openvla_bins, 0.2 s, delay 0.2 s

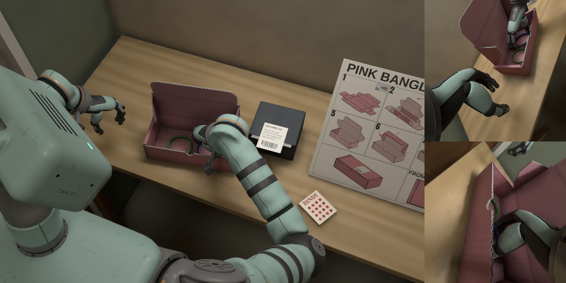R -10 17 1127, 17 44 88, -69 -58 43, 61, tips 13 -1 106, 17 73 106, 3 73 106. L -252 -40 1075, -1 60 80, -75 52 -40, 40, tips 13 -13 104, 18 -66 105, 4 -66 105. Base. Camera 1743, -5 -55 -83

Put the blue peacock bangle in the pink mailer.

128 128 128 128 128 128 214 128 126 128 128 129 128 128 130 128 128 128 128 128 128 128 126 128 128 128 128 128 128 128 128 128 128 128 128
